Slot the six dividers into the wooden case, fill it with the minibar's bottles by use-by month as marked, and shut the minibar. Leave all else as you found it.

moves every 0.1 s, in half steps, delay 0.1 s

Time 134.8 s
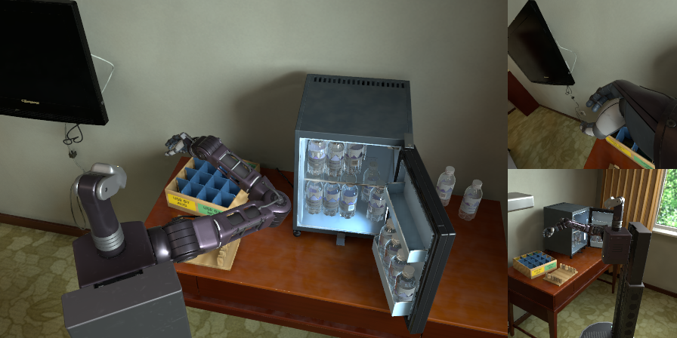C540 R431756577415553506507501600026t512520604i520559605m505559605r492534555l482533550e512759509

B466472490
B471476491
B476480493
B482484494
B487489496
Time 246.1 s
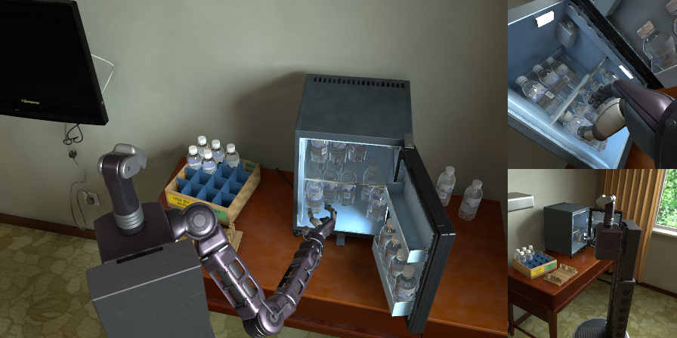C540 R551797545479500598598500521042t512512604i519566605m505567605r492534556l482533550e501789443

R600504482500512500500
R594504483502510500500
R577502487502508500500
R554502491500506500500
R527500496e510498514
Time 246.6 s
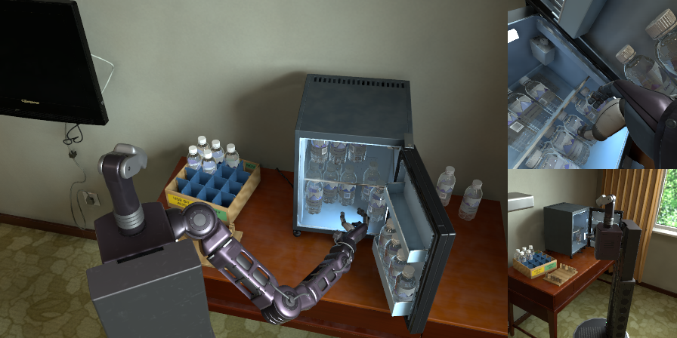C540 R575798541486498599599500514042t512512604i519566605m505567605r492534556l482533550e511784450

R508500499
hold
hold
R487498516502498500500
R480498535504496501500
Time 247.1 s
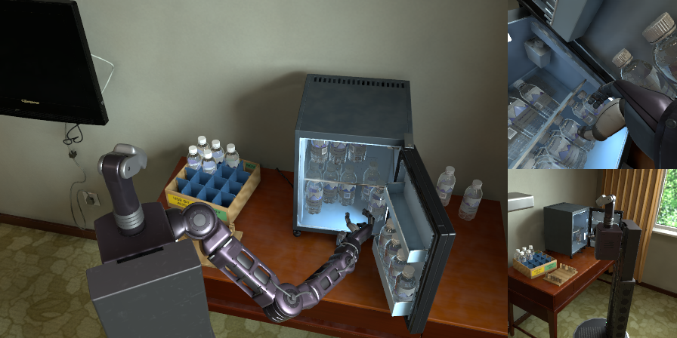C540 R574798543485498599599500515042t512512604i519566605m505567605r492534556l482533550e511785451

R488498557504496501500
R501500569
R507500576
R509498577
R509498577
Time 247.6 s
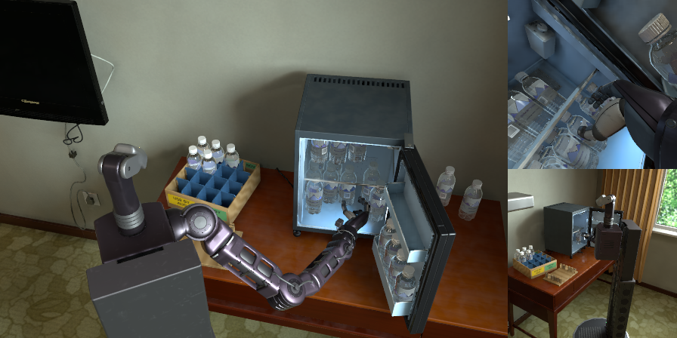C540 R575798561484496599599500516042t512512604i519566605m505567605r492534556l482533550e514788465

R507498576
R507498576
R508498574
R508498574
R508498574
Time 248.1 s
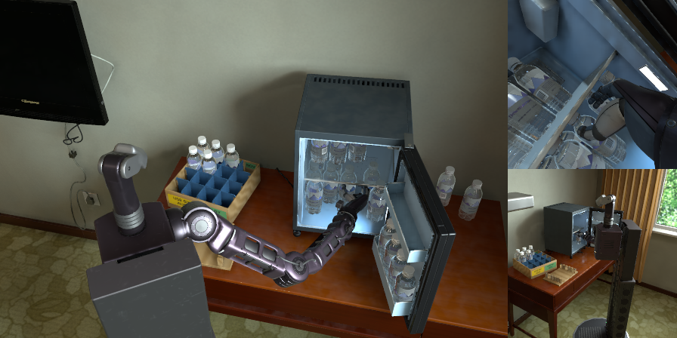C540 R578798579484496599599500516042t512512604i519566605m505567605r492534556l482533550e518787484

R503498563
R499498553
R495498542
R494498535
R494498521
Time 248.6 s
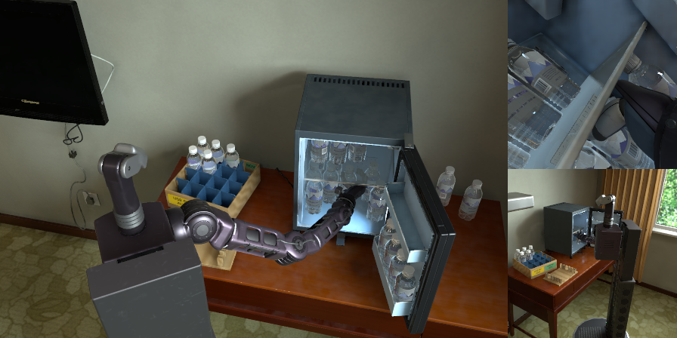C540 R578798593484496599599500516042t512512604i519566605m505567605r492534556l482533550e518784499

hold
hold
hold
hold
R496500499
hold
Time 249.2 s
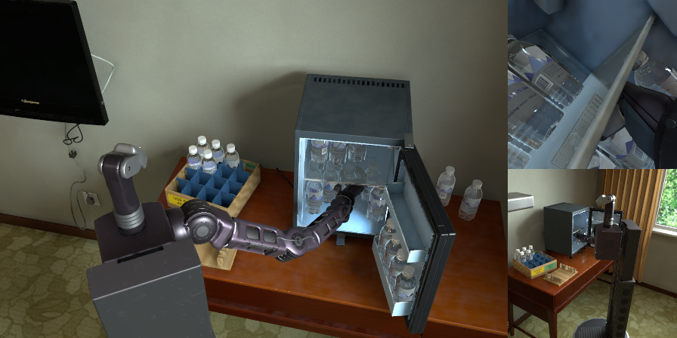C540 R578797593484496599599500516042t512512604i519566605m505567605r492534556l482533550e518784500

R496498497
hold
R496498499
hold
hold
Rt500505500i501496500m500496500
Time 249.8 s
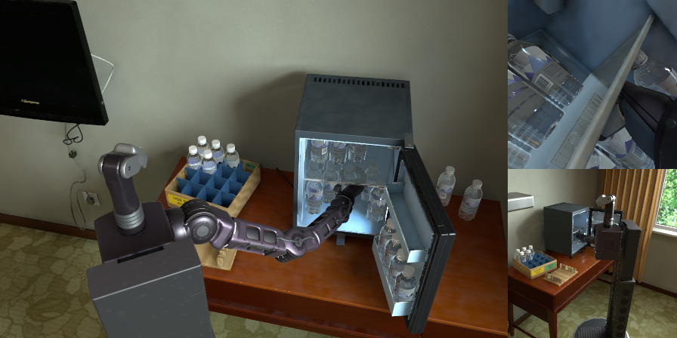C540 R578798593484496599599500516041t512512604i519566605m505566605r492534556l482533550e517784499

hold
Rt500505500i500496500m500496500
Rt500504500i500496500m500496500
Rt500504500i500496500m500496500
Rt500499500m500496500
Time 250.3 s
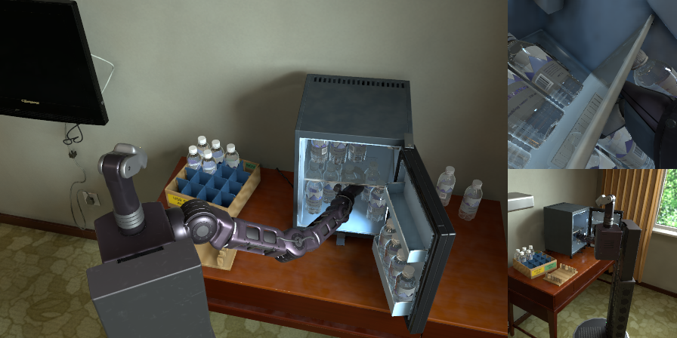C540 R578798593484496599599500516029t512518604i520560605m505560605r492534556l482533550e517784499

Rm500496500
Ri500502500m500496500
Rm500496500
Rt500501500i500501500m500501500
Rt501509499i499496500m500498499r500500499l500500499
Rt501516497i499492499m500494498r500500497l500500498
Rt502519495i499491498m500491497
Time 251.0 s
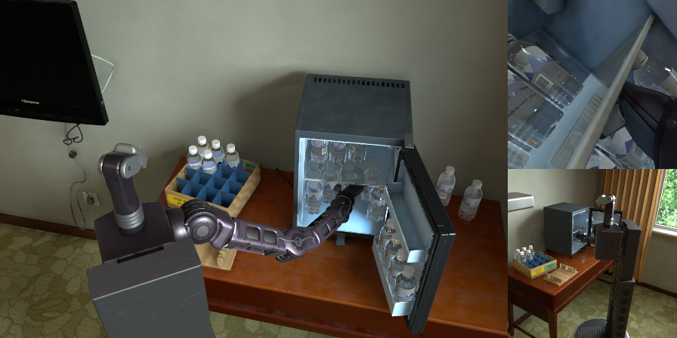C540 R578798593484496599599500516027t513519604i520559605m505557605r492534555l482533549e517784499

Rt501515496i499493498m499492497r500500497l501500498
R497496491t501516496i499492498m499491497l501500498
R498490477r500500498
R497490459t501517496r500500498l500500498
R496490440
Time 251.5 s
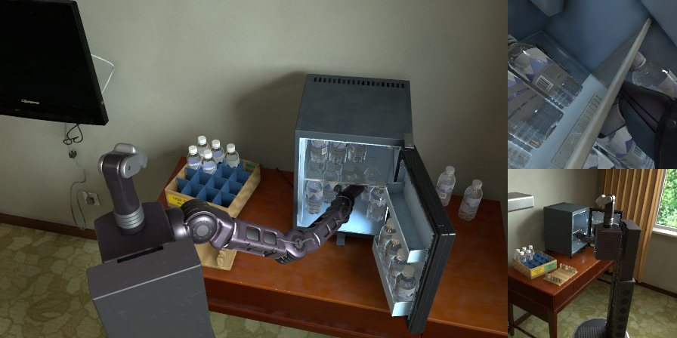C540 R578797590484497599599500516024t512520604i519558605m505556605r492533551l483533546e518785494

R495492432t503518495i500491498m500490496r500500498l500500498
R496494430r500501498
R494496430l500501499
R490496427t504519495r500501499l500501499
R487496423
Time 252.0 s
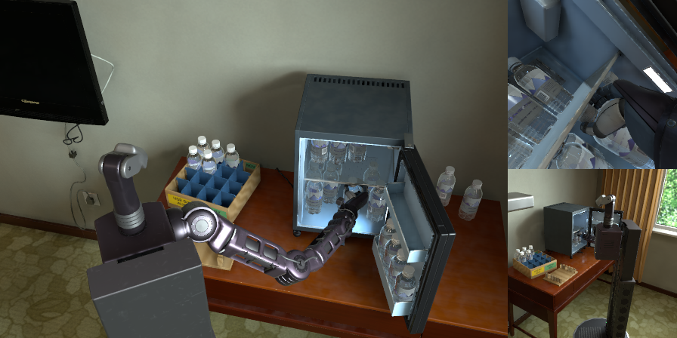C540 R578796572484497599599500516024t511520604i520558605m505556605r492534549l482534544e518787475

R484496414
R481496410498500500500r500501499l500501499
R478496403496500499500e474490414
R460492414496500497500
R433486440496500497500
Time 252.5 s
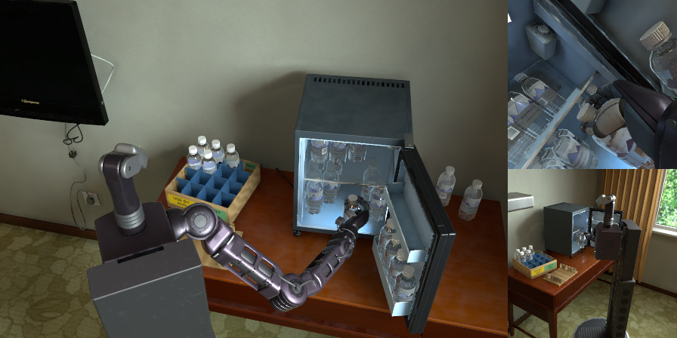C540 R573796549485499599599500515024t512520604i520558605m506555605r492535547l482535543e511785452

R407480474498502498500
R394478502498502498500
R389476518500504498500
R390476524501504496500
R388476524
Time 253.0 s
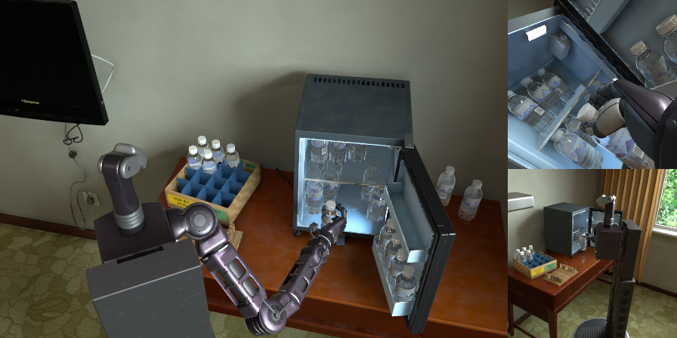C540 R547791546489501599599498511024t512520604i520558605m506555605r492535547l482535543e494794443

R391476522500496498500
R391476520500488498500
R393478521501478496500
R396480527503470496500e513486486
R402482538500466498500
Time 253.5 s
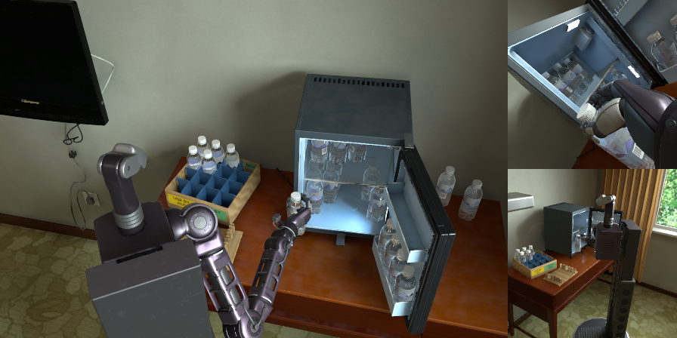C540 R519785551477501597597496523024t512520604i520558605m506555605r492535547l482535543e485798441

R413484558500468498500t504519495i498491498r499501499
R432488580501476496500
R447492597501482496500
R456494604498486498500
R462494605498488498500
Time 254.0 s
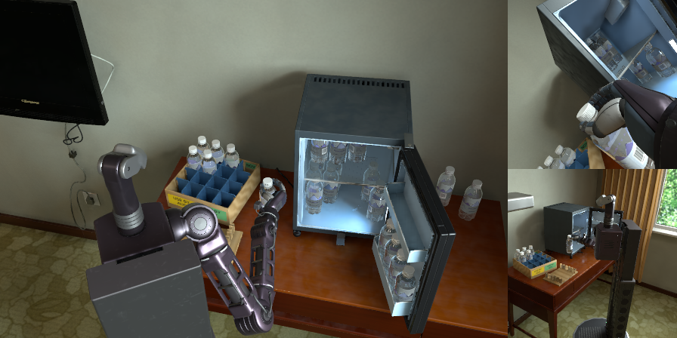C540 R503783569459501591591494541024t513520604i519558605m505555605r491536547l482535542e494802458

R464492605501490496500e528514608
R464492605501490496500
R464494604500490498500
R464494604498490498500
R464494605498490498500
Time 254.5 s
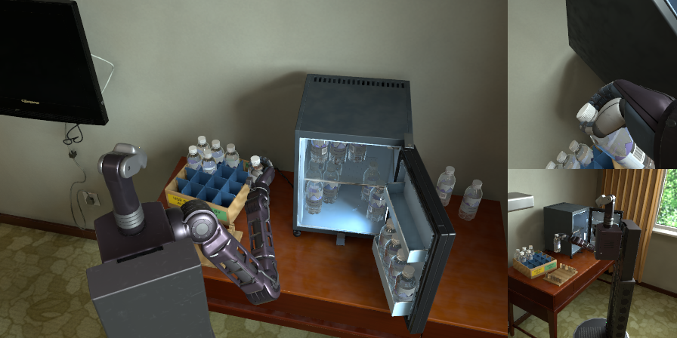C540 R493781599450502586586492550024t513520604i519558605m505555605r491536547l482535542e498805486

R465494602498490498500
R467496600500490498500
R472498593500492498500t501519494i500491498m499492497e495476588
R482506580e491476576
R491510567e485482562
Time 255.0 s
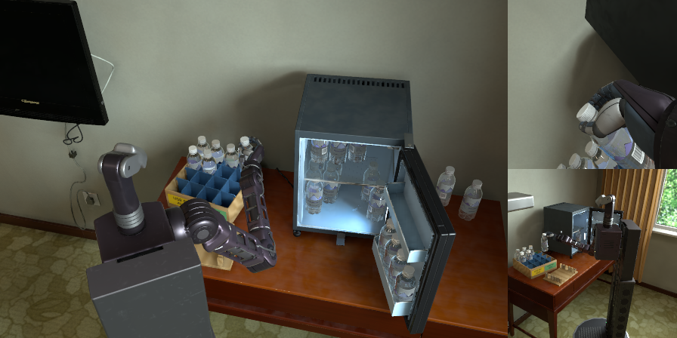C540 R485781624444503583582491556024t512520604i520558605m505555605r491536547l482535542e496800510

R493512556e481486552
R495510544e482486544
R496508536e484488534
R498504522e490492523
R498500510e496496512
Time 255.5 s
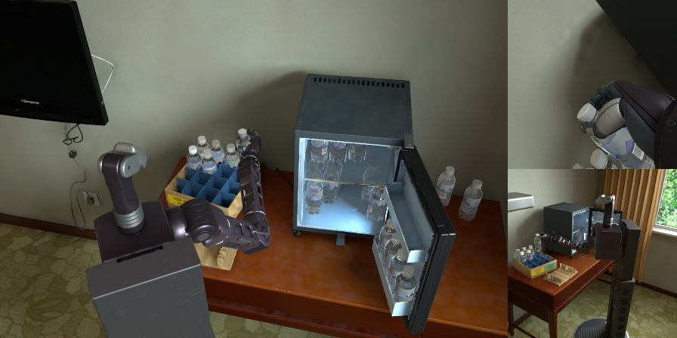C540 R484784636444503583582491556024t512520604i520558605m504555605r491536547l482535542e491797520

Re502498502
hold
R499496496
hold
hold
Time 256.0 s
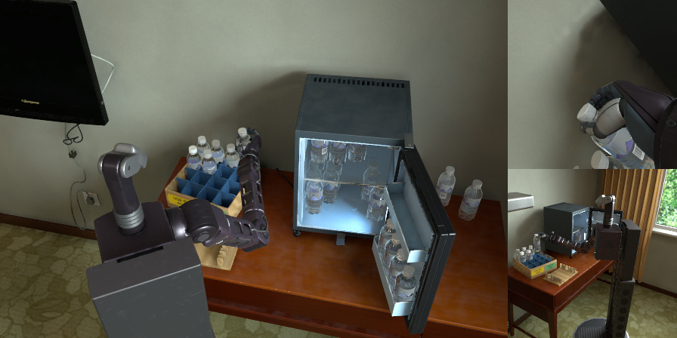C540 R484784636444503583582491556024t512520604i520558605m504555605r491536547l482535542e491797521

hold
hold
hold
hold
R498498498
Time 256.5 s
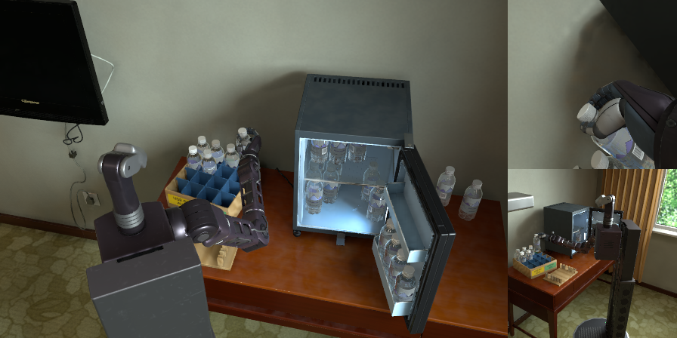C540 R484785636444503583582491556024t512520604i520558605m504555605r491536547l482535542e491797521

R499500496
R499502496
R499504496
R499504496
R497504495
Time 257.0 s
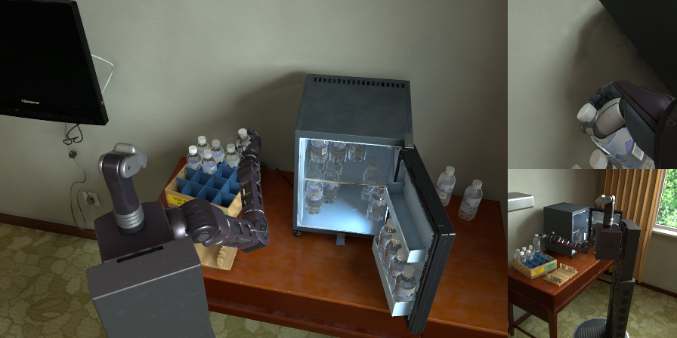C540 R484786636444503583582491556024t512520604i520558605m504555605r491536547l482535542e490798520

R496504497
R494506497
R493506495
R493508495
R495506495
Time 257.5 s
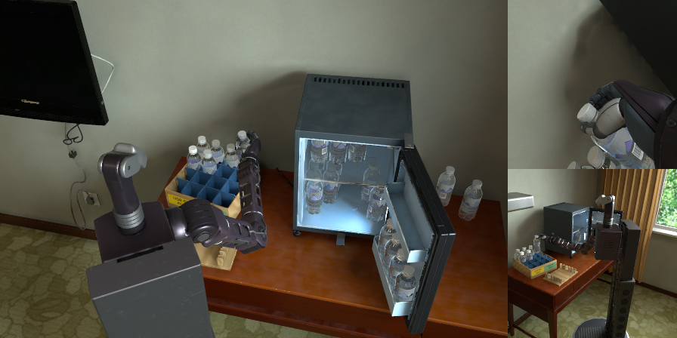C540 R483788635444503583582491556024t512520604i520558605m505555605r491536547l482535542e489799520

R494510497
R494512497
R500498500
Rt503518495i499490497m500490496
R500488498
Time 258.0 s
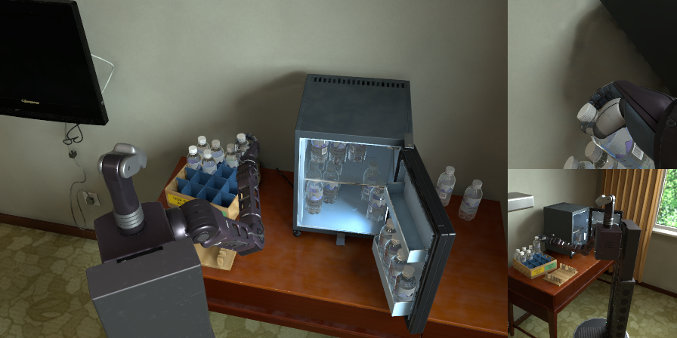C540 R483789635444503583582491556024t512520604i520558605m505556605r491536547l482535542e489799519

hold
hold
hold
R498490498
R498482498
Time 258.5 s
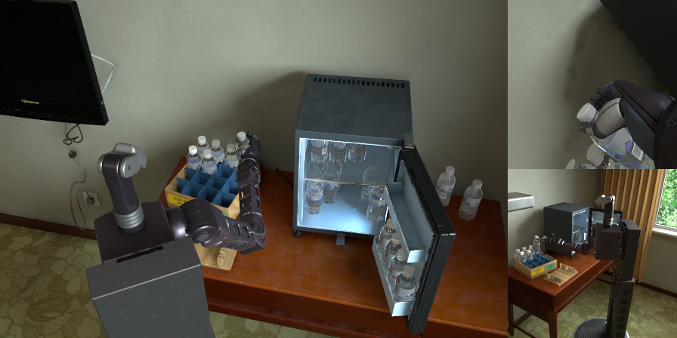C540 R483788635444503583582491556024t512520604i520558605m505555605r491536547l482535542e489799520

R498478498
R498480498500498498500
R498486498
hold
hold
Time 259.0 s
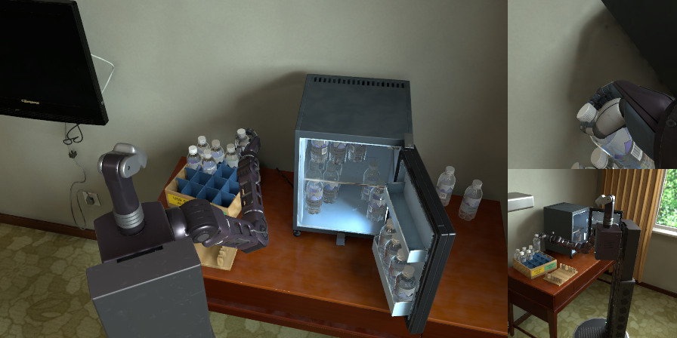C540 R483785635443503582582490557024t512520604i520558605m505555605r491536547l482535542e491798520

hold
hold
R501496496
hold
R501494496
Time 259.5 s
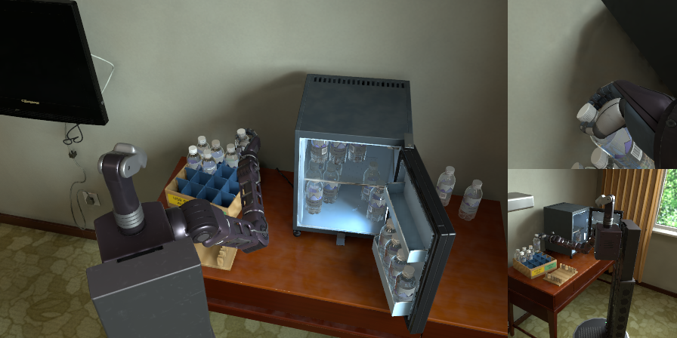C540 R483785635443503582582490557024t512520604i520558605m505555605r491536547l482535542e491798520

hold
hold
hold
hold
hold
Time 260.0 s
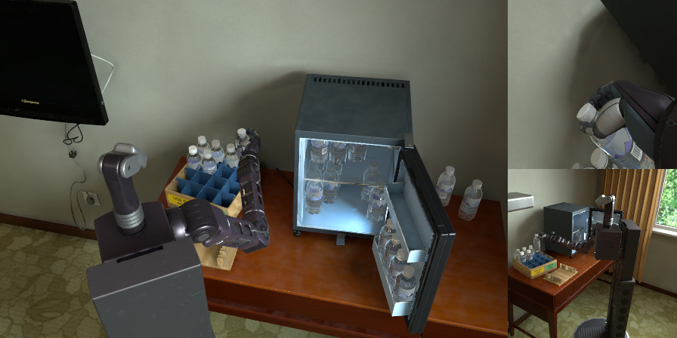C540 R483785635443503582582490557024t512520604i520558605m505555605r491536547l482535542e491798520

R499498496
R501500496
R503502496
R503502496
R503502496
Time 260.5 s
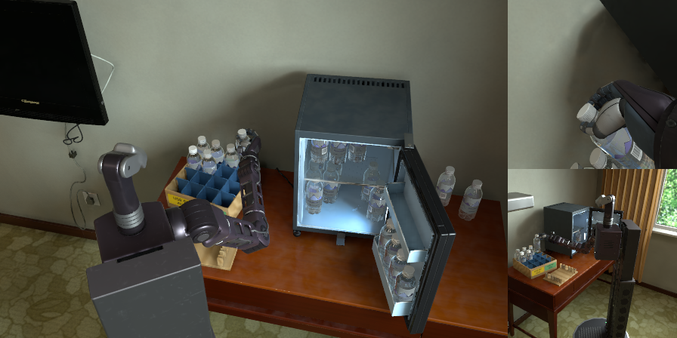C540 R484786635443503582582490557024t512520604i520558605m505555605r491536547l482535542e491798519

R505502495
R503504494
R499504496
R494506497
R492508497
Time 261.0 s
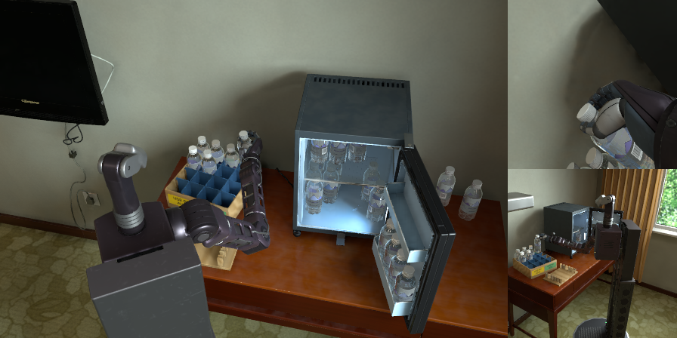C540 R484787634443503582582490557024t512520604i520558605m505555605r491536547l482535542e491798519

R492508497
R493508495
R495506495
R495504495
hold
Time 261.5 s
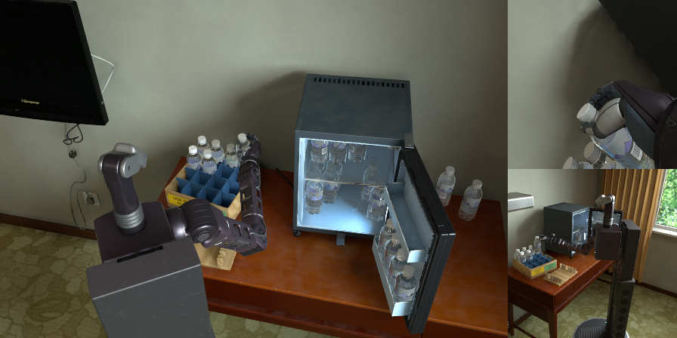C540 R483790634443503582582490557024t512520604i520558605m505555605r491536547l482535542e489800518

R498498498
hold
hold
R507510505497500506500
R516524511492500511500
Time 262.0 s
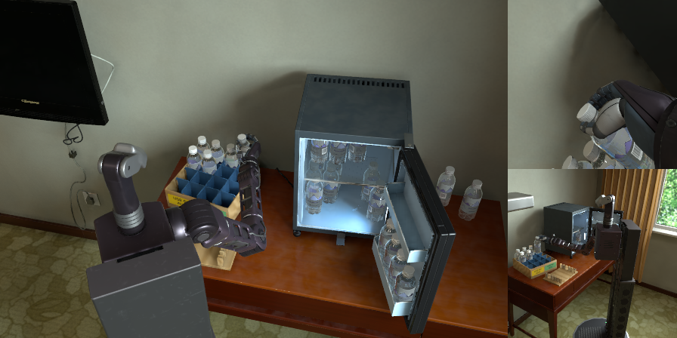C540 R483791634443503582582491557024t512520604i520558605m505555605r491536547l482535542e489800519

R516540511492500511500
R509550506495500507500
R502558500
R500558498
R498546498
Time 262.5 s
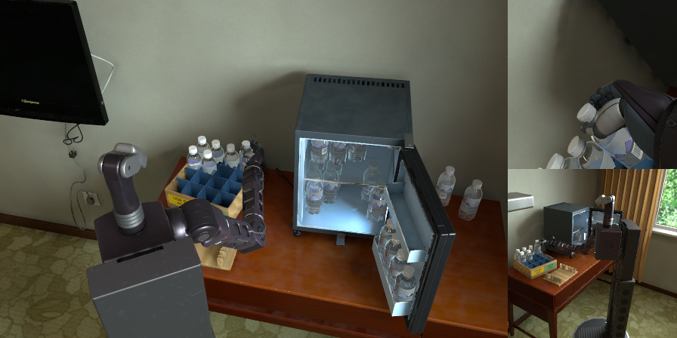C540 R486803636443503582582499557024t512520604i520558605m505555605r491536547l482535542e486800521

R498530498498502500500
R498514498
hold
hold
hold
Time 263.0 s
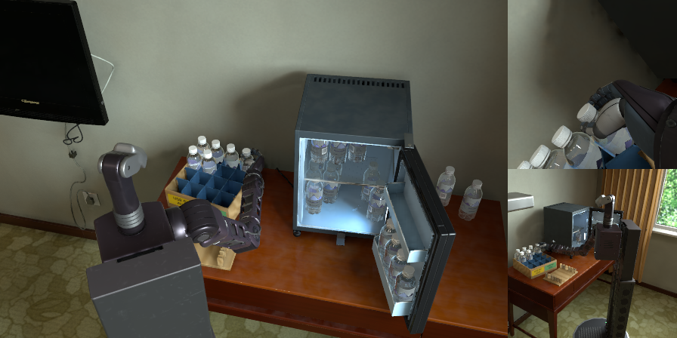C540 R486809636443504582582499557024t512520604i520558605m505555605r491536547l482535542e484800521

Rt502509499i499495499m500495499
Rt499500500i500499500m500499500
Rt500498500i500502500m500502500
Rt501497500i500505500m500504500
Rt501494500i500509500m500511500r500500501l500500501
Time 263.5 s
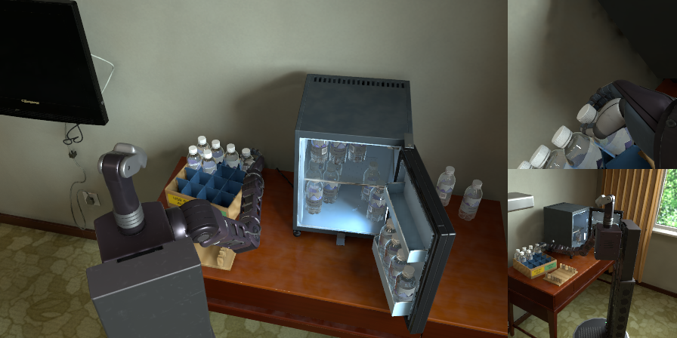C540 R486809636444504582582499557028t511517604i520559605m505557605r491536547l482535542e484800522

Rt501495500i500507500m500511500r501497503l500498504
R498500498i500503500m500509499r500498505l500499503
Rt501499500m500502500r500499503l501499505
Rm500499500r500500502
Rr500501503l501499503
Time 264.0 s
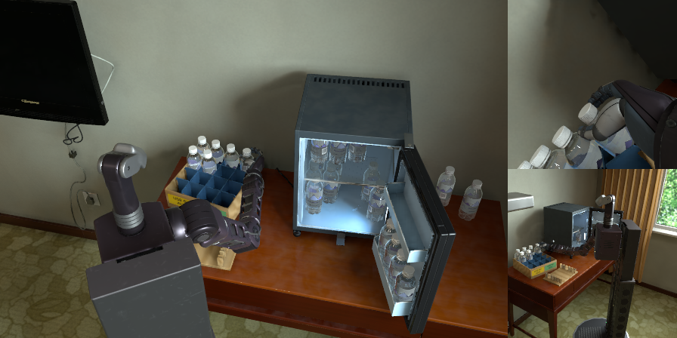C540 R486809636444504582582499557042t513512604i520566605m505568605r492534551l482533548e484800521

R501494494
R506486489r500500502l500500501
R511476484r500500502l500500501
R512468478
R511452471502498500500r500500501
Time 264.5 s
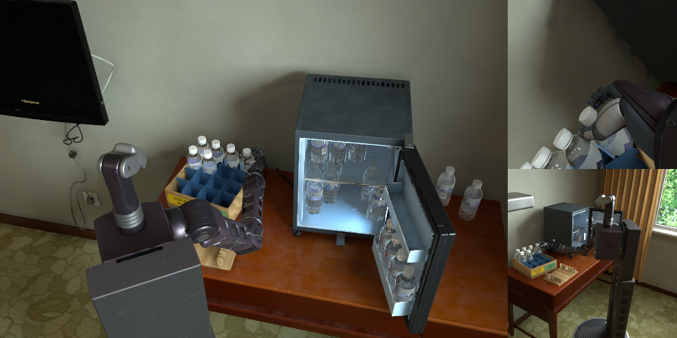C540 R488805633444504583583499556042t513512604i520566605m505567605r492534555l482533550e488800518

R509434459
R487432447500494500500
R452448437500488500500e540498446
R426464433500484500500
R416474433502482500500
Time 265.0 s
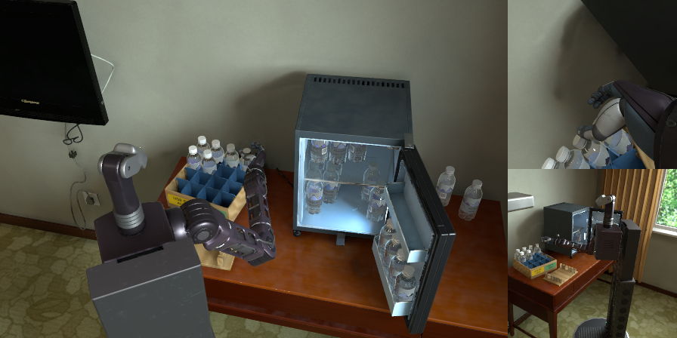C540 R484792621439504579579500561042t513512604i520566605m505567605r492534555l482533550e498801505

R414478433502482500500
R414478433500482500500
R414478433500480500500
R414480435502480500500e505504468
R414480435502482500500
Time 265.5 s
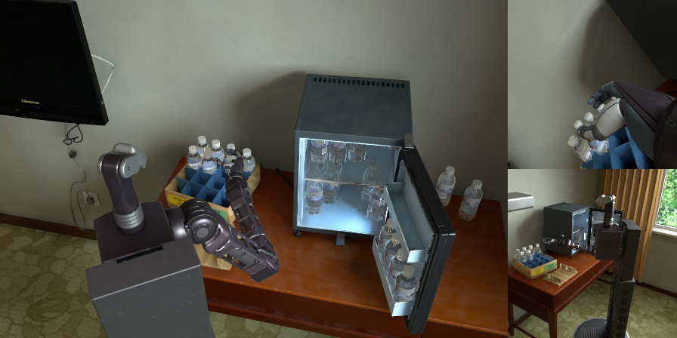C540 R460786602427504568568499573042t513512604i520566605m505567605r492534555l482533550e498803495

R415480437500482500500
R426482445500484500500
R444486458500488500500
R464490474500492500500
R482496487
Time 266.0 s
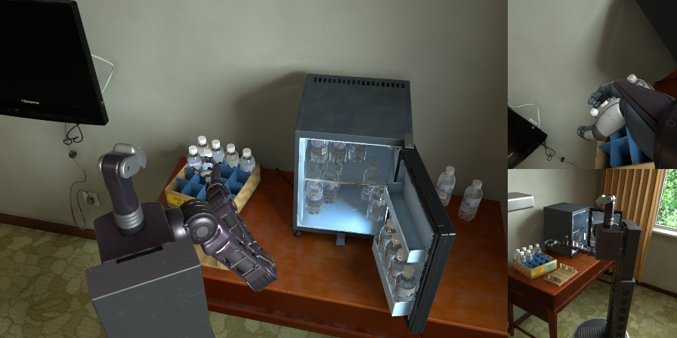C540 R444782589420504560560500580042t513512604i520566605m505567605r492534555l482533550e496805490

hold
hold
hold
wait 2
R497502504
hold
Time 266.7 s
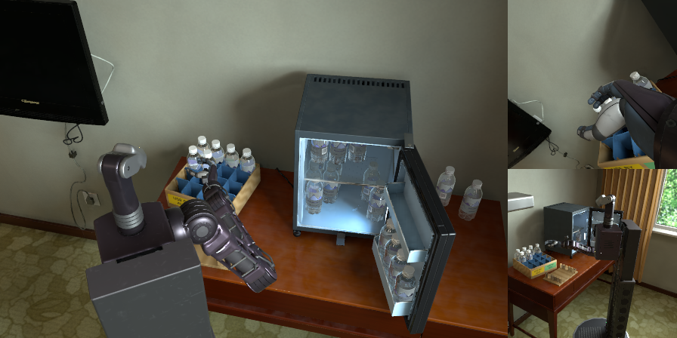C540 R443782589419504559559500581042t513512604i520566605m505567605r492534555l482533550e496805490

hold
hold
B499499500
B493493499
B484481498
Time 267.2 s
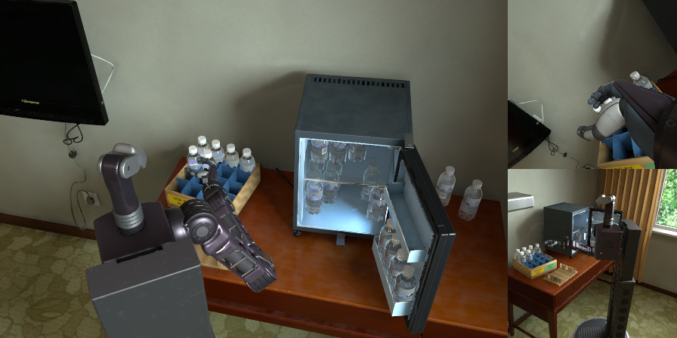C540 R445782588419504559559500581042t513512604i520566605m505567605r492534555l482533550e497805490

R505498495502500500500 B476472497
B473469497
B477474497
B487485498
hold
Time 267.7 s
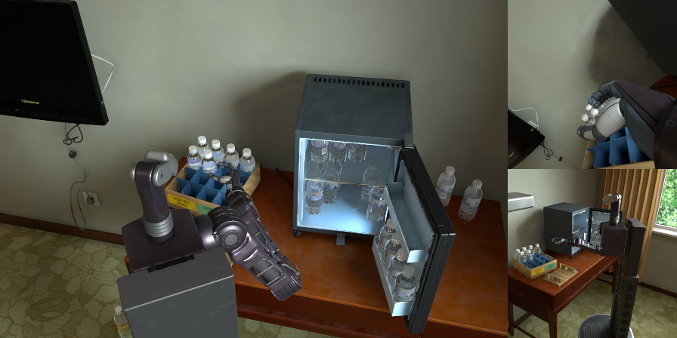C540 R464782581420503559559499580042t513512604i520566605m505567605r492534555l482533550e514806483

hold
hold
hold
hold
hold
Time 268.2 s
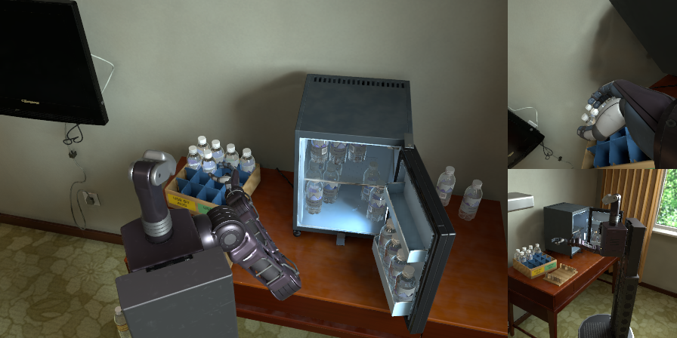C540 R462782582420503559559499580042t513512604i520566605m505567605r492534555l482533550e514806483

hold
R500500498500502500500
R520502491500508500500
R541506483500518500500
R564510472500528500500
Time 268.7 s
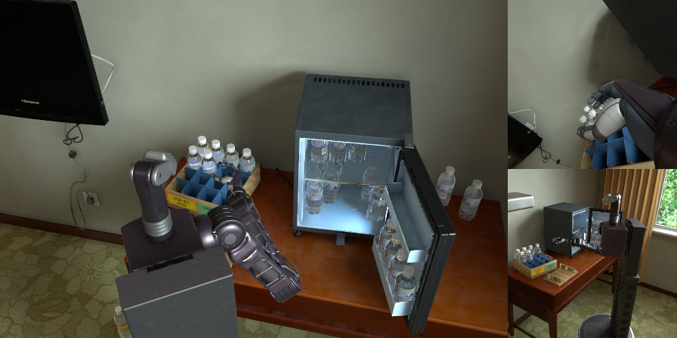C540 R467783580423504564564499577042t513512604i520566605m505567605r492534555l482533550e513807478

R579510465500536500500
R588512462500540500500
R590512462500540500500e456510434
R589512464500540500500e457508444
R591512465500540500500
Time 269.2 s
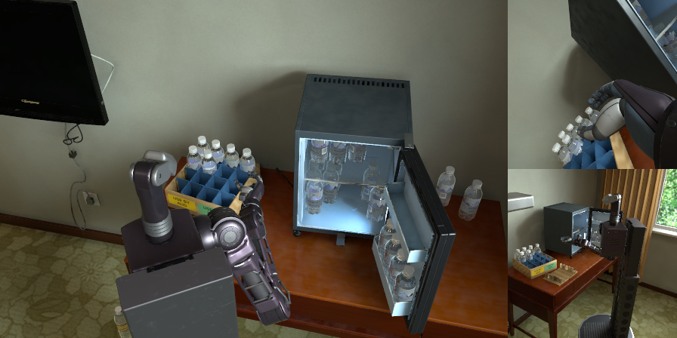C540 R490785572448504586586499552042t513512604i520566605m505567605r492534555l482533550e503810461

R589514464500542500500
R589512464500542500500
R589512466500542500500
R591512467500540500500e453508492
R589514466500540500500e460508499
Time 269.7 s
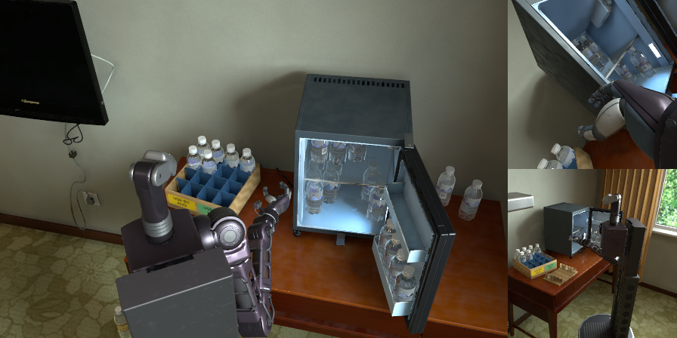C540 R515789563481504598598499519042t513512604i520566605m505567605r492534555l482533550e490812454

R589514466500542500500e475506504
R589512466500542500500e490504509
R589510468500542500500e495504515
R590512469502542500500e489508527
R590512469502542500500
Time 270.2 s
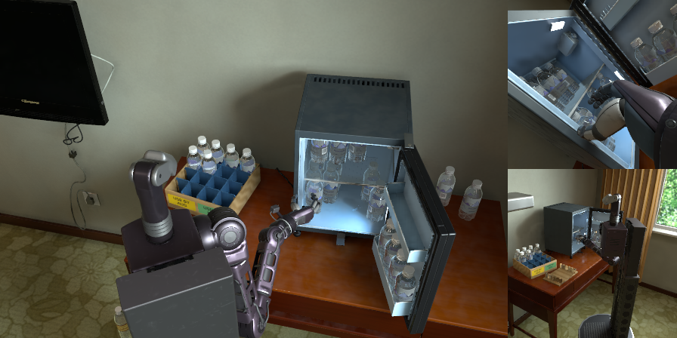C540 R540792554517504598599499483042t513512604i520566605m505567605r492534555l482533550e487813456

R590512469500542500500
R590512469500542502500
R590512471500540502500e499508555
R590512471500542500500e508506558
R588510470500540500500
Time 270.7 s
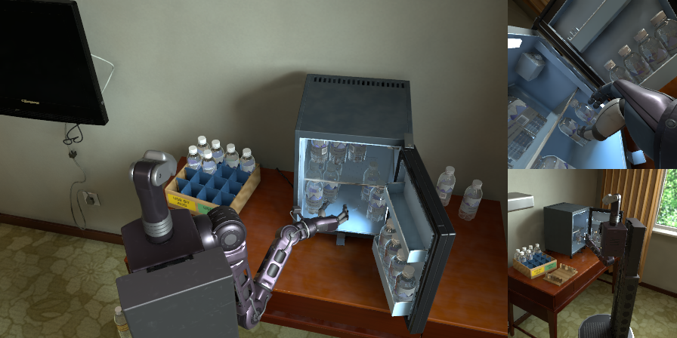C540 R567796545553504585585500447042t513512604i520566605m505567605r492534555l482533550e485815468

R584510472500538500500
R569508477500532500500
R549506484500524500500
R526502492500514500500
hold
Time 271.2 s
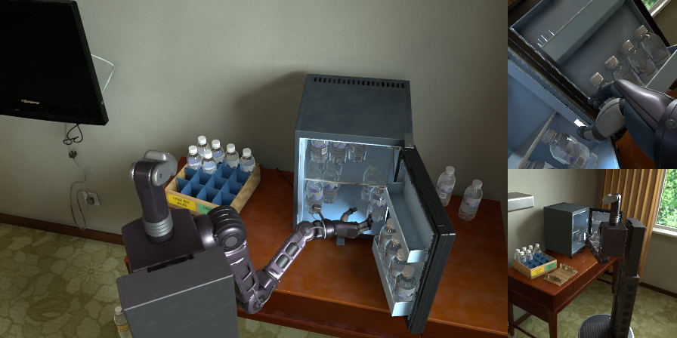C540 R581797540569504572572500431042t513512604i520566605m505567605r492534555l482533550e488815479

hold
hold
R507500519
R520500540
R527498555500502502500e534486550
